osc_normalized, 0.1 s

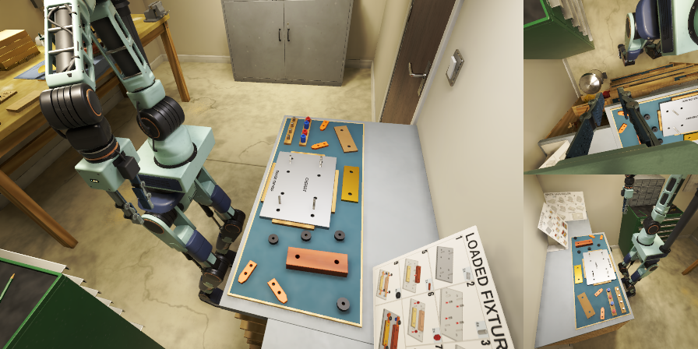R 132 -308 282, 0 0 -100, 0 100 0, 33. Base. Camera 549 -608 786, -23 66 -72, 96 25 -8

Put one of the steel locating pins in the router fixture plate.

[0.000, 0.000, 0.000, 0.000, 0.000, 0.000, 0.60, 0.000, 0.000, 0.000]
